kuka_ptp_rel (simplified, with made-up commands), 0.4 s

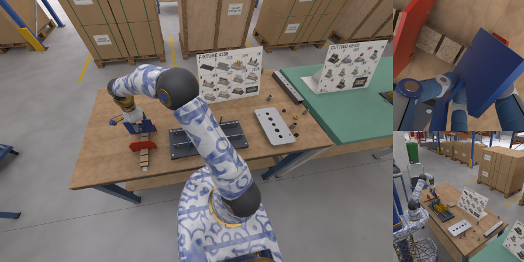R joints -30 42 16 81 -12 59 49, 478 346 103, 0 0 -100, 100 -2 0, 0, tips 0 -10 146, 5 4 145, -5 4 146. Torso joints 522. Base. Camera 10 139 714, 54 -10 -83, -18 -98 0

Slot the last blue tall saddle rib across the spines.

PTP_REL {A1 4.51, A2 -11.24, A3 -2.33, A4 9.98, A5 4.00, A6 0.49, A7 5.51}
GRIP(30.4)
